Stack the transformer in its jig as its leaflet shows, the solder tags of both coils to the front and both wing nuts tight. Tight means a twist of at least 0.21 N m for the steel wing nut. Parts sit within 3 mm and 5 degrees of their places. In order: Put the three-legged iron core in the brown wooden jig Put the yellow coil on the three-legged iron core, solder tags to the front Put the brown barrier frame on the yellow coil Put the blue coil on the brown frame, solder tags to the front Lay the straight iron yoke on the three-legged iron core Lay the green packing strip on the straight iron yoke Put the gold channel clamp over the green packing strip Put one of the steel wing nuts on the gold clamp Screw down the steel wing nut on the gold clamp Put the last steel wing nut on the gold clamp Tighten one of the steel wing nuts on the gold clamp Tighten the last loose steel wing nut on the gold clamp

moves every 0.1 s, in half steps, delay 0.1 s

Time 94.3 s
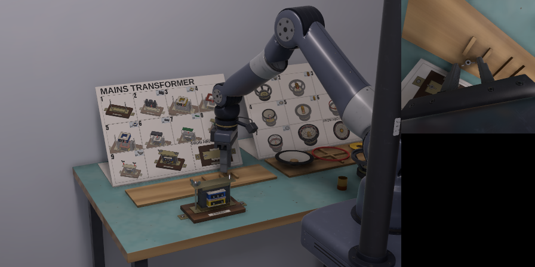C519 R517666640499600500473500404037e557551589

hold
R503500500500500500481
hold
hold
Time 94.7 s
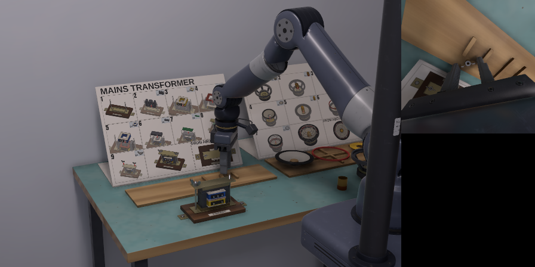C519 R517666640499600500473500404036e557552590

hold
R501498499
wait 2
R501492499
R503486497
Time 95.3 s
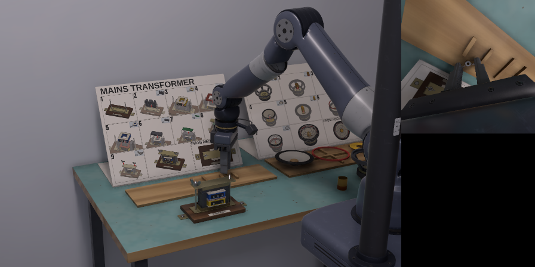C519 R517667640499600500473500404027e557552590

R501474490500498500500
R501462479500492500500
R501454459500484500500
R501452439500476500500
